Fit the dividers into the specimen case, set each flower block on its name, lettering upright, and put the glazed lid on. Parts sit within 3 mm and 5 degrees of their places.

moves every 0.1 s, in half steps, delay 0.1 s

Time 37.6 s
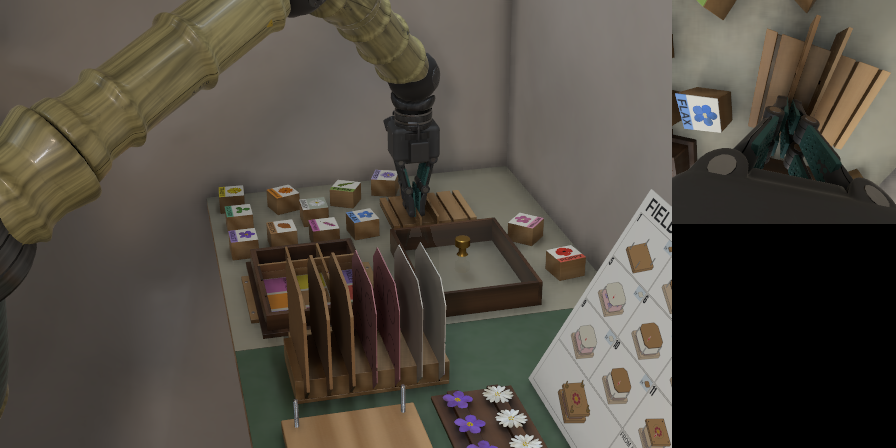C525 R527697683500600500598500518003e484575591

R500482500
R497462497500502500500
R489444485500510500500
R476440470500522500500
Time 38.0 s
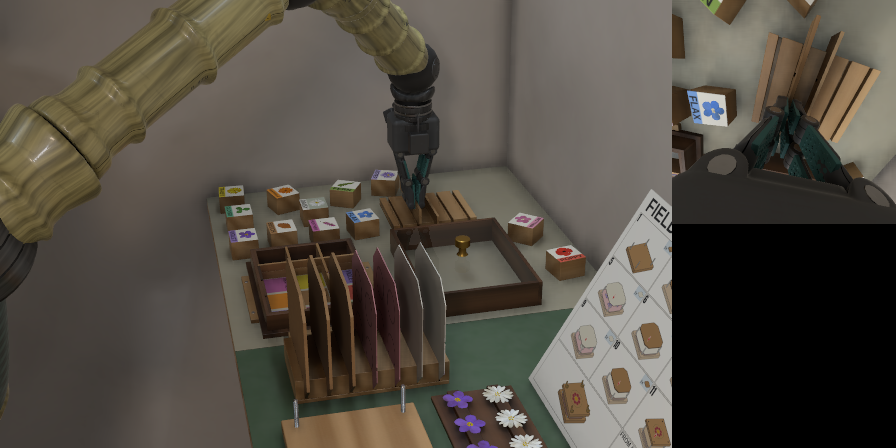C525 R526690682500600500599500515003e483569589

R457456449500538500500
R442480429500550497500
R434494419500558497500
R433496418500560497500
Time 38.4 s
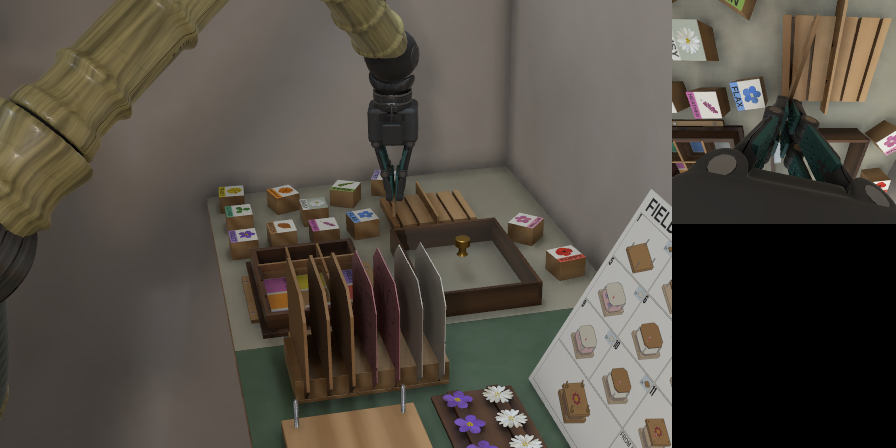C525 R515684668502600501598498480003e473551584

R432498415500560497500
R433500415501560498500
R434500417501560498500
R433500418501560498500
